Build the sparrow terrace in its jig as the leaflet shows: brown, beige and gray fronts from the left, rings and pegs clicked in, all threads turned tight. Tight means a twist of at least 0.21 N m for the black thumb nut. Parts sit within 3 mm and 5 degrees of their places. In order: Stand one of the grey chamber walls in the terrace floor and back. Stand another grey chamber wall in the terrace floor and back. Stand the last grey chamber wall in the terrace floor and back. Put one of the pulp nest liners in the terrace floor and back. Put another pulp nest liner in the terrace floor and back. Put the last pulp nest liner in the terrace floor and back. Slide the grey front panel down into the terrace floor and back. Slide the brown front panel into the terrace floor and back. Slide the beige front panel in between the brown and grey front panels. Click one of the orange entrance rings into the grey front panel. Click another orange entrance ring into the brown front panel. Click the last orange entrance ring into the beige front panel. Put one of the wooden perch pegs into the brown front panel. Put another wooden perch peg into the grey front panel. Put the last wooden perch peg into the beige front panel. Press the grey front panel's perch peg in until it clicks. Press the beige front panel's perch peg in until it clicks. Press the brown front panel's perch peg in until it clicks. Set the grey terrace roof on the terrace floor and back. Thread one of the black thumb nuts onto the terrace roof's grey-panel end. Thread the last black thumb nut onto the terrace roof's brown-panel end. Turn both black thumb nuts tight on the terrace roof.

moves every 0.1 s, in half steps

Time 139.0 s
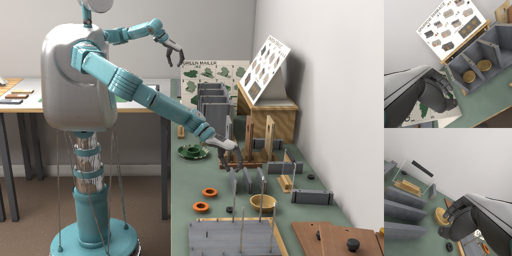C521 R541671587526595485583470453024t515528624i522566625m504566625e446595592 L480623798500600500401500484022t515472625i521435626m504435626e399594841

B507449514
B506457512
B505466509
B503476506
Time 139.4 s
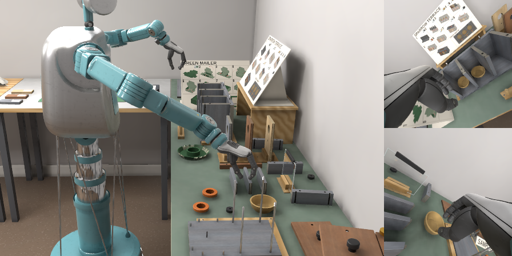C521 R550671576526595486585470456024t515528624i522566625m504566625e456595575 L482623785500600501402500481022t515472625i521435626m504435626e400594823

B501487504
hold
hold
hold
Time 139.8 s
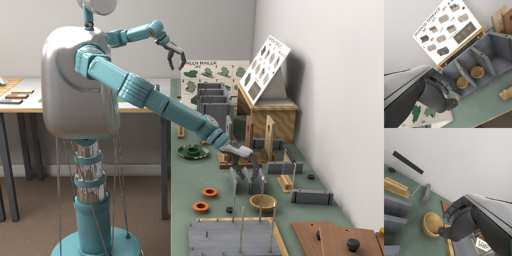C521 R551670575527595486585470456024t515528624i522566625m504566625e457595572 L482623783500600500402500480022t515472625i521435626m504435626e400594820

hold
hold
hold
hold
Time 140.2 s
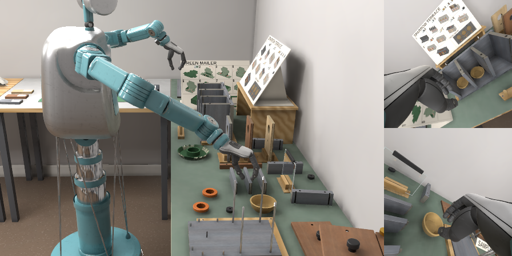C521 R551670575527595486585470456024t515528624i522566625m504566625e457595573 L482623783500600500402500480022t515472625i521435626m504435626e400594820

hold
hold
R499512499
R499522499
R500526497
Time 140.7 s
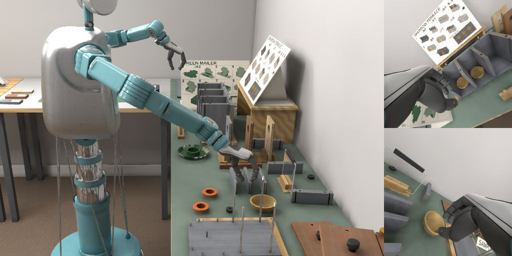C521 R551673574527595486585470456024t515528624i522566625m504566625e458596573 L482623783500600500402500480022t515472625i521435626m504435626e400594820

R500522497
R500514500
R500504500
hold
